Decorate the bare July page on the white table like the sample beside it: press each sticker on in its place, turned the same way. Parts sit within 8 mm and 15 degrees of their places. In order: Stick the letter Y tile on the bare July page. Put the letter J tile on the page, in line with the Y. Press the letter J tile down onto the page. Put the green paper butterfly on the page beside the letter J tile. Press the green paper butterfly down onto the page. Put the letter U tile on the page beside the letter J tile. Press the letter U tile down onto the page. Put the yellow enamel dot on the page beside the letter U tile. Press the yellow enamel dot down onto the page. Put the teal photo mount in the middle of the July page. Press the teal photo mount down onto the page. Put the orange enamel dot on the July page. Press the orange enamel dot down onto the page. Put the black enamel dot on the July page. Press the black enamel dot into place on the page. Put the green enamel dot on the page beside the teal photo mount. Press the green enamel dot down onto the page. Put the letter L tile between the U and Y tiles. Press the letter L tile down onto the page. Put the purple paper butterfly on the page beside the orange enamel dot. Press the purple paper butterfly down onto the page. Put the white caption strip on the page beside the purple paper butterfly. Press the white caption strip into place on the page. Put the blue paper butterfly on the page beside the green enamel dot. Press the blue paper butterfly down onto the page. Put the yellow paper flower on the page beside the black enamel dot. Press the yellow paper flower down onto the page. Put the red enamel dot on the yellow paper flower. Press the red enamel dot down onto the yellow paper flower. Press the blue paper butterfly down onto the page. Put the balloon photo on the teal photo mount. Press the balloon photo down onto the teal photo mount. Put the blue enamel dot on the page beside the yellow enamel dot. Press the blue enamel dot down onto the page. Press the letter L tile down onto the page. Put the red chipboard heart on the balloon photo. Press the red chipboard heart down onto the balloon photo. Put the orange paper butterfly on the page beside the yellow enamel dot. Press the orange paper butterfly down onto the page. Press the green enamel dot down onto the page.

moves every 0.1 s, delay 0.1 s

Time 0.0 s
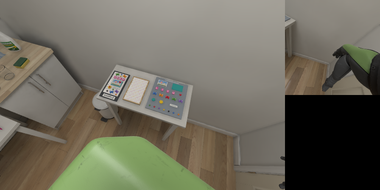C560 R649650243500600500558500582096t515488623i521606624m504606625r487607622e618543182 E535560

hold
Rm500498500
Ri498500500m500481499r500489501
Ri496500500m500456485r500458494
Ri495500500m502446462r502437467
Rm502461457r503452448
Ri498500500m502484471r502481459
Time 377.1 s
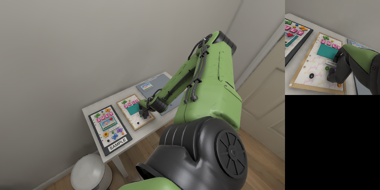C548 R502656351489599490465506593012t517528606i517567608m507543574r490540566e561549343 E449548

R499497503501501501500i500500501
R499496501502501501500i500501500
R500495500503501501500i500501500
R500495500503501500500
R500494499503502500500
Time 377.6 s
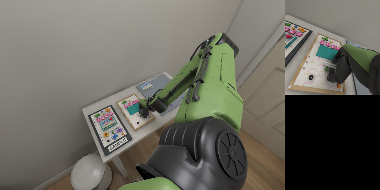C548 R501654352487599493466503594012t517528606i518566608m507543574r490540566e564551342 E449548

R499494499503501499500
R498495498502498499500
R496497496501494499500
R495499494500490499500
R494500491500487499500
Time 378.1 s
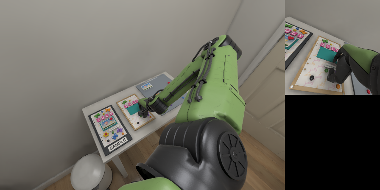C548 R500652351489599496462499592012t517528606i517566608m507543574r490540566e566552341 E449548

R492501490500484499500
R492502490500483499500
R493502491500484500500
R495502492500487501500
R497502495499492501500
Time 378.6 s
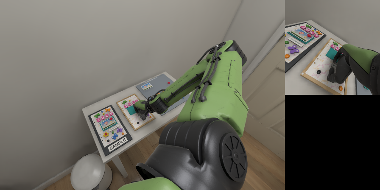C548 R497653346492599494437500578012t517528606i517566608m507543574r490540566e571556338 E449548

R499502497499495500500
hold
hold
hold
hold
hold
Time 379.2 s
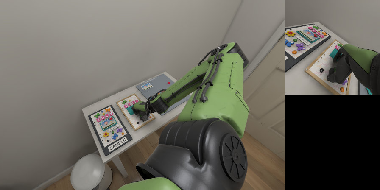C548 R496654345492599493432500573012t517528606i517566608m507543574r490540566e571556338 E449548

R500504500498497502500
R501508501496495504500
R501506501497496504500
R501503500
R501501500
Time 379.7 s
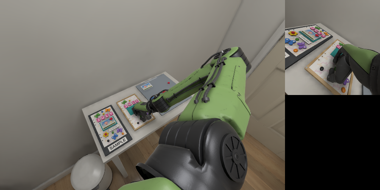C548 R496656345488599488428500570012t517528606i517566608m507543574r490540566e574559335 E449548

R501501500500501499500
R501500500
hold
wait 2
R500500500
R501500500500501500500
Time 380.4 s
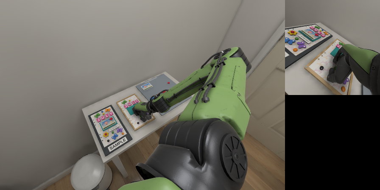C548 R497656345489599488429500570012t517528606i517566608m507543574r490540566e574558336 E449548

hold
R500499500
hold
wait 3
R500500500
R500500500501500499500
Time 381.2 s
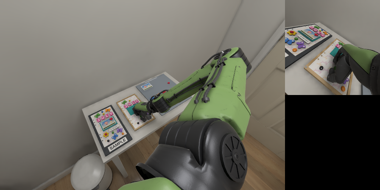C548 R497656345489599488429500571012t517528606i517566608m507543574r490540566e574559335 E449548

hold
hold
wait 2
R501500500500501500500
hold
hold
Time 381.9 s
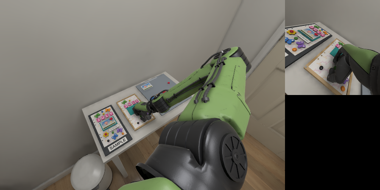C548 R497656345490599489430500571012t517528606i517566608m507543574r490540566e574558336 E449548

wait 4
R501500500500501500500
hold
hold
hold
R500499500501500499500
hold
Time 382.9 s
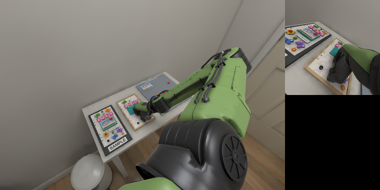C548 R497656345490599490431500572012t517528606i517566608m507543574r490540566e574559335 E449548

hold
R500500500
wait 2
R500500500
hold
R499500500499500501500
R498499499499499501500
R498497499501501499500
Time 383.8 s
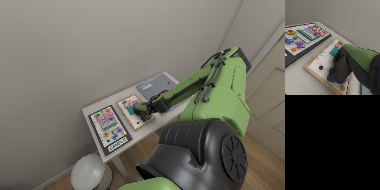C548 R497656345490599490431500572012t517528606i517566608m507543574r490540566e574558336 E449548

R499494499503504498500t500501500
R500493501503505498500t500503499i500498499m500500499r500500499
R500494504503505499500t500502500i500498500m499500500r500499500
R501496507503506498500t500502499i500497499m500500499r500500499
R503496510503508498500t501505498i501495498m500500497r500500497
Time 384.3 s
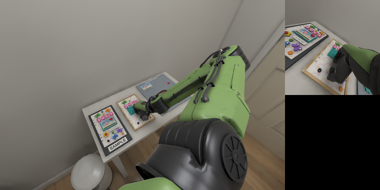C548 R497653347492600496437499578009t517530606i518564607m506543574r490540566e572556337 E449548

R504497512503508498500t500501500i500499500m500500501r500501500
R504498512502507499500t500498501i500502501r500500502
R504500509501506499500r500500502
R504501506500505500500t500496501i500503501
R505502500499508502500
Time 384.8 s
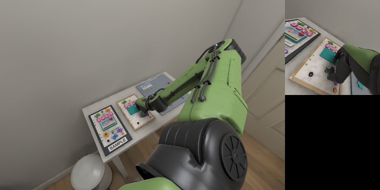C548 R500653352494600499447497585010t517529606i518565607m506543575r490540566e569554339 E449548

R507502494497513503500i499501500
R508502492496515504500
R508504493495514503500
R505503495497508502500
R501502498
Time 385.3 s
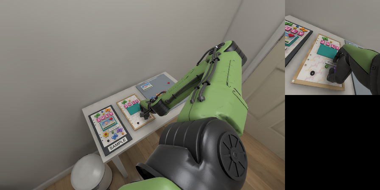C548 R503654349487599495467501595012t518528606i517566608m506543575r490540566e570555338 E449548

R500501500499500500500
hold
hold
hold
hold
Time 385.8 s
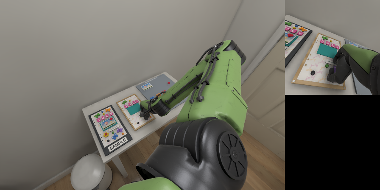C548 R503655349487599494467502595012t518528606i517566608m506543575r490540566e569554339 E449548

hold
R497500503502494498500t500502499i500499499m500500499
R495499506504487497500t500505499i501496499m500500498r500500498
R494499508504485496500t500502500i500499500m500501500r500500499
R495500507503486497500t500503499i500496499m500500499r500500499
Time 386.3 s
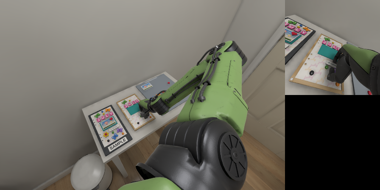C548 R502654352492600496454499589008t518531606i518564607m506543573r490540565e569555339 E449548

R496503505501490499500t500498501i500501501m500500501r500500501
R499506502498495502500i500501501
R500506500497497502500t500498501
R500504500498499502500
hold
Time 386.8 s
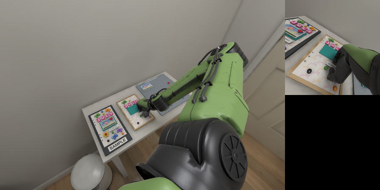C548 R500656353491599493444500583009t518530606i518564608m506543574r490540566e570556338 E449548

hold
hold
Rt500504500i500497500
R501501500500500500500t500505500i500496500
hold
Ri501496500
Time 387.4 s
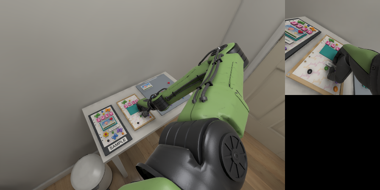C548 R501656353491599493444500583004t518533606i518561607m506543574r490540566e571556338 E449548

Ri500496500
Rt500499500i500499500
Rt500501498i501497498m500500498r500500499
Rm500500497r500500497
Rt500503499i501496499m500500497
R500496500502501498500i500496499m500500497r500500497
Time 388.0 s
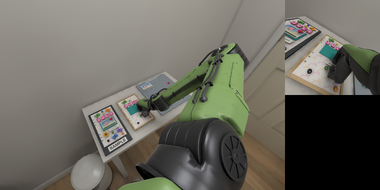C548 R501656353491599493444500583003t518533606i519560607m506543572r490540564e571556337 E449548

R500493499504502497500t499504499i500495499m500500497r500501498
R498495499501501499500t500506498i500495498m500500497r500501498
R496499500498499502500t500505498m500500497r500500497
R497502500i501496498m500500497r500500497
R499502500498499501500t500503499i500497499
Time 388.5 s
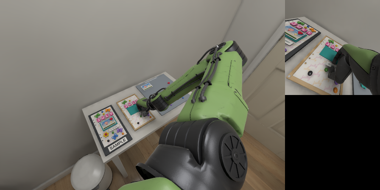C548 R500655353491599495445500583003t518533607i518559608m506543566r490541559e570555338 E449548

Rt500501500i500499500m500500501r500500501
R500500500t500499500i500501500m500500502r500500502
Rt500498500i500502500
Rt500496501i499504500
Rt500497500i499504500m500500503r500500503
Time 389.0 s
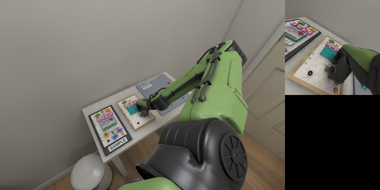C548 R500655353491599493444501583006t518531607i518561608m506543568r490541560e569554339 E449548

Rm500500505r500499504
Rm500500505r500499504
Rr500500503
R500498500501501500500m500500502r500500502
R500497499502502499500t500498500i500502500
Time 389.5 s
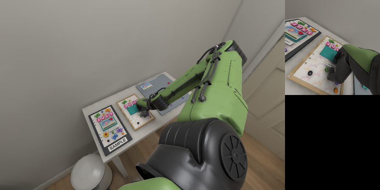C548 R500655353491599494445500583009t518530607i518564608m506543573r490540566e570555338 E449548

R502497495501507500500
R505498492499513501500
R506498490497516502500
R506499491497515502500
R503500495498509501500
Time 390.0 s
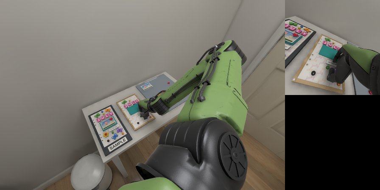C548 R502654349487599494464501593012t518528607i518566608m506543574r490540566e569554339 E449548

R501501498
hold
R500501500
hold
R500500500499500500500
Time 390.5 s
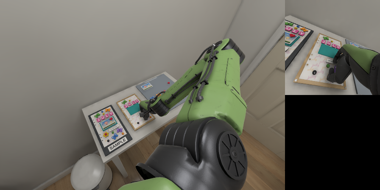C548 R502654348487599493467502594012t518528607i518566608m506543574r490540566e568554340 E449548

hold
hold
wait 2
R500501500
R500502500
R500503500499499499500
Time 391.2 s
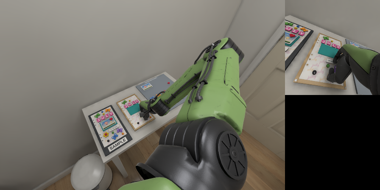C548 R502655349487599492466503594012t518528607i518566608m506543574r490540566e567553340 E449548

R500502500
R500501500
hold
hold
R500499500
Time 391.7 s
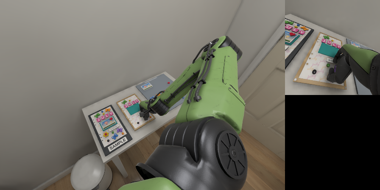C548 R502655349488599491466504594012t518528607i518566608m506543574r490540566e565552341 E449548

R500497500501501500500
hold
hold
R500502500
R500503500499499500500
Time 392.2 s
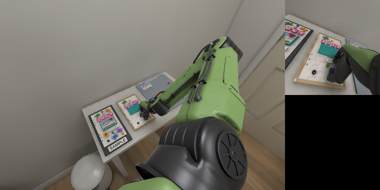C548 R503655349488599492466503594012t518528607i518566608m506543574r490540566e566552341 E449548

hold
hold
R500499499
R500498499501501500500
R500498500
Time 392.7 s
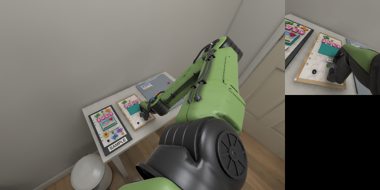C548 R503655348488599492466503594012t518528607i518566608m506543574r490540566e566553341 E449548

hold
R499501500
R500502500498499500500
R500502500
hold
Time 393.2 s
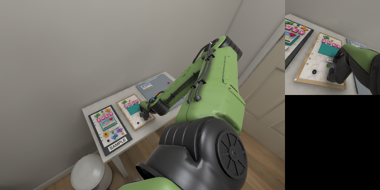C548 R503656348488599491466505594012t518528607i518566608m506543574r490540566e565552341 E449548

R500499500501501500500
R499498500502501500500
R499498500
hold
R500501500499499500500
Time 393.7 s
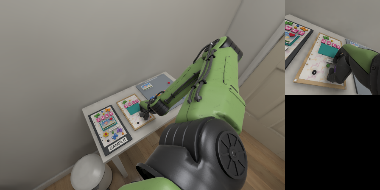C548 R502655349488599493467503594012t518528607i518566608m506543574r490540566e566553341 E449548

R500502500
R501502500499500500500
hold
R500499500500500500500
R500497500501500500500
R500497500502501500500
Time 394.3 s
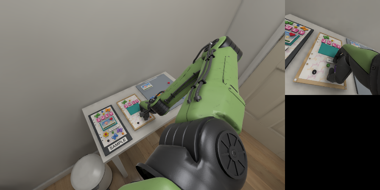C548 R502655349488599492466504594012t518528607i518566608m506543574r490540566e566553341 E449548

R500497499
R500497499502501500500
R500495500502500499500
R498495499502498499500
R495497497501494499500
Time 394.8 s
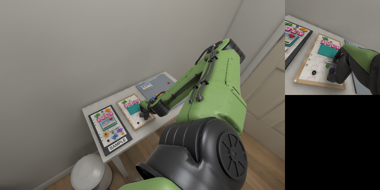C548 R502653349489599495467501594012t518528607i518566608m506543574r490540566e568553340 E449548

R493499495501490499500
R492499494501487499500
R491500493501484499500
R490501493500483499500
R492502494500485500500
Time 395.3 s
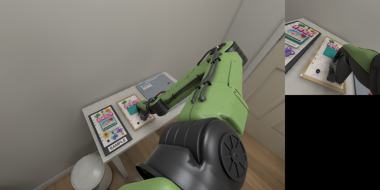C548 R499653346492600495446500584012t518528607i518566608m506543574r490540566e570555338 E449548

R493503496500488501500
R496503497500492501500
R498502498500495501500
hold
R500500499499499500500
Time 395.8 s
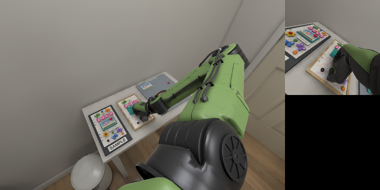C548 R496653344492599493432499574012t518528607i518566608m506543574r490540566e572557337 E449548

hold
hold
hold
hold
R500504501499498502500
R500507502497496503500
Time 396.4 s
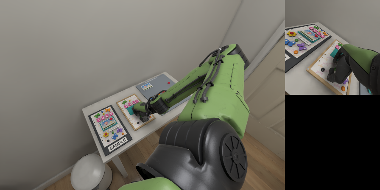C548 R496654344492599492432500573012t518528607i518566608m506543574r490540566e572557337 E449548

R501507501497496503500
R501504501
R501501501
R501500501501501499500
R501500500
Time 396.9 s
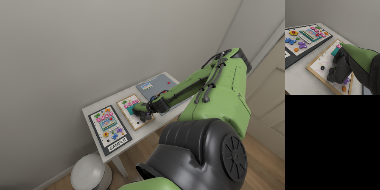C548 R497656344489599489429500570012t518528607i518566608m506543574r490540566e574559335 E449548

R501500500500501500500
hold
hold
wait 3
R501499500500501499500
hold
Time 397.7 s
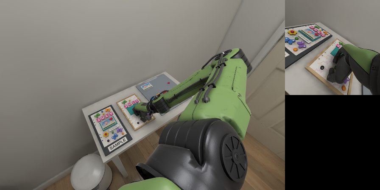C548 R497656344489599489430500571012t518528607i518566608m506543574r490540566e574559335 E449548

hold
hold
hold
R500500500
R500500500501500500500
hold
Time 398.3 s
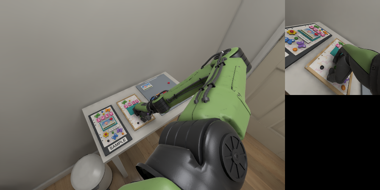C548 R497656345490599489430501572012t518528607i518566608m506543574r490540566e574559335 E449548

hold
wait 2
R500500500
R500500500500501500500
hold
R500500500
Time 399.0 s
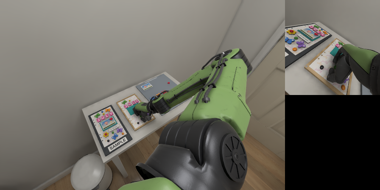C548 R497656345490599490431500572012t518528607i518566608m506543574r490540566e575559335 E449548

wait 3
R500500500500500499500
hold
hold
R499500499
R498499499500499501500
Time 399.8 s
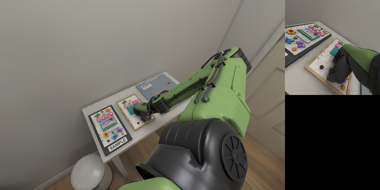C548 R498656345490599490431501572012t518528607i518566608m506543574r490540566e574559335 E449548

R498497499501501500500
R499494499502505498500t500501500i500499500
R499494501503505498500t500503499i500497499m500500499r500500499
R500495504503504498500t500501500i500499500m500501500r500500501
R501495508503506498500t500503499i500497499r500500499
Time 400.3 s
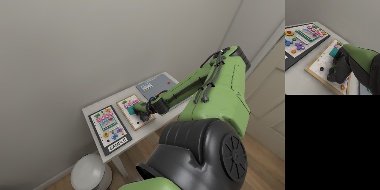C548 R497654345491599494434499576009t518529606i518564608m506543573r490540566e573557336 E449548

R503495512503508498500t500500501i500499500m500500501r500500501
R504497513503508498500i500501500
R504498512503507499500t500499500i500501500
R504500510501506499500
R504501507500505500500t500498500i500502500
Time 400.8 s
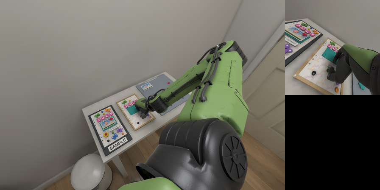C548 R499652351494600499444497583009t518530607i518564608m506543574r490540567e570555338 E449548

R504502500498508502500t500498500r500500499
R506502493497513503500
R508503491496515504500
R508504492495513504500
R505503495496507502500
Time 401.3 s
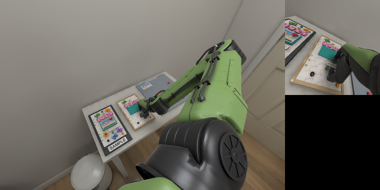C548 R502653350488599496463500593012t518528606i518566608m506543574r490540566e570555338 E449548

hold
hold
hold
hold
hold
R497500503501494498500
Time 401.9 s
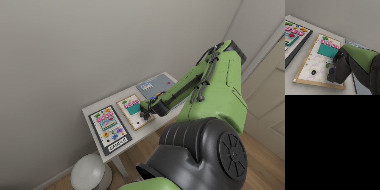C548 R503654349487599494467502594012t518528606i518566608m506543574r490540566e569555339 E449548

R495500507503488497500t500503499i500497499m500500499
R494500509504485497500t500501500i499500500m499500500
R495500509504485497500t500503499i500497499m500500499
R496503506501490500500t500505498i501495498m500500497r500500497
R498506503497495502500t500507498i501494498
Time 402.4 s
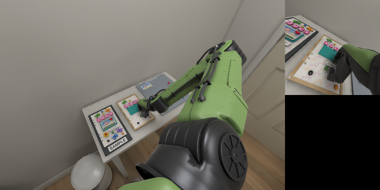C548 R501654352493600497448499586010t518530606i518565607m506543574r490540566e569554339 E449548

R500505500496497503500t500498501i500502501m500500502r500500501
R501503500i499504502m500500502
R501502500499500501500t500494503m500500502
Rt500494503
Rt500493504
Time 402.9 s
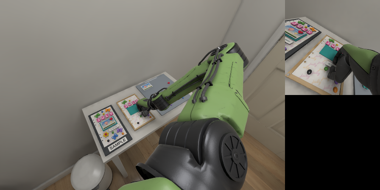C548 R500656353490599492444501583005t518533604i518564607m506543573r490540566e571556338 E449548

Rt500499503i500497501
Rt500500503i500496501
Rt500501502i501496500
Rt500502502i500495500
R501502500i500495500
